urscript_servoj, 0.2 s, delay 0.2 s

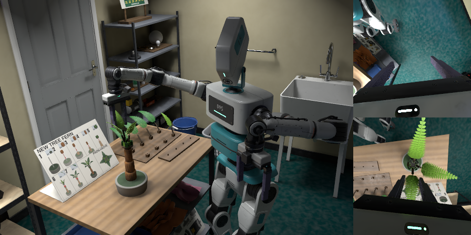R joints 113 25 -94 51 104 -107 102, 580 -239 362, 0 3 -100, 97 26 1, 48. L joints 25 106 -8 119 111 -98 26, 308 429 288, 0 0 -100, 0 100 0, 128. Torso joints 390. Base. Camera 1046 1236 1069, -43 -80 -41, -87 49 -4
servoj([1.9736, 0.4416, -1.6419, 0.8846, 1.8173, -1.8664, 1.7831]) # right
rq_move(160) # right
servoj([0.4443, 1.8418, -0.1442, 2.0713, 1.9393, -1.7181, 0.4496]) # left
rq_move(0) # left
set_torso([0.390])
set_base([0.000, 0.000, 0.0000])

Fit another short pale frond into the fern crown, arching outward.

servoj([1.9539, 0.4598, -1.6396, 0.9214, 1.8115, -1.8455, 1.7997]) # right
rq_move(180) # right
set_base([0.000, 0.000, 0.0003])
